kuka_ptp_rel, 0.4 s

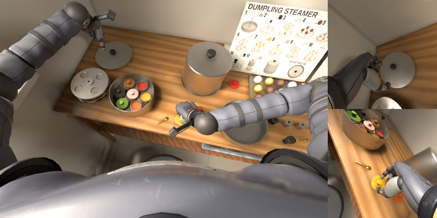R joints 57 41 -114 128 3 -70 90, 342 -88 887, -1 -1 -100, 94 35 -1, 15, tips 15 26 124, 15 68 126, 6 43 74, -10 40 66, -22 39 60. L joints 62 37 -65 76 40 -65 50, 689 261 1012, 0 0 -100, -98 -18 1, 39, tips 15 -10 124, 15 -84 125, 6 -43 74, -10 -40 66, -21 -39 59. Torso joints 831. Base. Head -2 66. Camera 110 -2 1519, 41 -1 -91, -4 -100 0

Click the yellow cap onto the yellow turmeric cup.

R: PTP_REL {A1 -0.23, A2 -0.08, A3 0.00, A4 -0.32, A5 -0.20, A6 0.18, A7 0.03}
R: GRIP(4.3)
R: SET_thumb({thumb_x 0.2, thumb_y 4.0, thumb_z 0.0})
R: SET_index({index_x 1.2, index_y -6.2, index_z 0.2})
L: GRIP(38.9)
